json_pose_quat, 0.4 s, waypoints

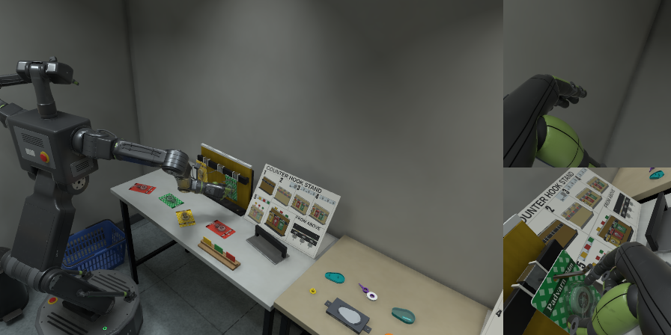R 462 -588 917, 91 -25 -34, -26 -97 1, 28, tips 16 16 124, 14 74 125, 6 45 63, -10 43 56, -22 42 51. L 427 330 1336, 83 -22 -51, -43 -83 -35, 96, tips 15 12 123, 21 -106 124, 4 -106 125, -13 -107 122, -28 -104 102. Base. Camera -841 -1267 1829, 81 35 -47, 42 -90 5
{"right": {"position": [0.462, -0.588, 0.917], "rotation": [0.078, 0.813, -0.106, 0.567], "gripper": 0.028, "thumb": [0.016, 0.016, 0.124], "index": [0.014, 0.074, 0.125], "middle": [0.006, 0.045, 0.063], "ring": [-0.010, 0.043, 0.056], "little": [-0.022, 0.042, 0.051]}, "left": {"position": [0.427, 0.330, 1.336], "rotation": [0.039, -0.819, 0.286, -0.495], "gripper": 0.096, "thumb": [0.015, 0.012, 0.123], "index": [0.021, -0.106, 0.124], "middle": [0.004, -0.106, 0.125], "ring": [-0.013, -0.107, 0.122], "little": [-0.028, -0.104, 0.102]}, "base": [0.000, 0.000, 0.000]}

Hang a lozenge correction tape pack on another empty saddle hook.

{"right": {"position": [0.463, -0.588, 0.917], "rotation": [0.080, 0.812, -0.106, 0.568], "gripper": 0.033, "thumb": [0.015, 0.012, 0.124], "index": [0.014, 0.079, 0.125]}, "left": {"position": [0.427, 0.331, 1.335]}}
